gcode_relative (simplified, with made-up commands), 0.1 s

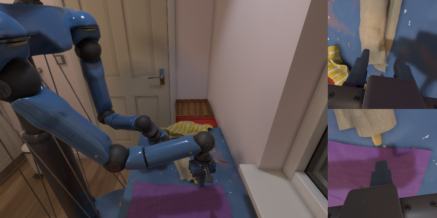R 592 -125 874, 0 0 -100, 96 29 0, 0. L 456 54 889, 50 16 -85, -82 -25 -52, 46. Base. Camera 494 -612 1504, -7 87 -48, 100 6 -5

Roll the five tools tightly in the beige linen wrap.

T1 G91 G1 X0.3 Y0.4 Z-2.9 A0.0 B0.0 C0.3 S3.7
T2 G91 G1 X3.8 Y-5.0 Z-6.5 A1.2 B-3.8 C0.0 S42.4
